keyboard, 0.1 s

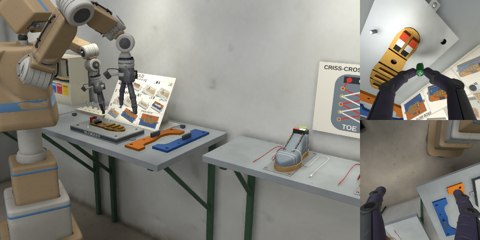R -196 338 1362, 0 100 0, -47 0 88, 126, tips 0 -74 146, 0 74 147. L -404 488 1905, 17 98 2, -8 -1 100, 11, tips 0 14 146, 0 -13 147. Base. Camera 593, 0 28 96, 100 0 0

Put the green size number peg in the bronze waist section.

L> d4 f6 s20 x11
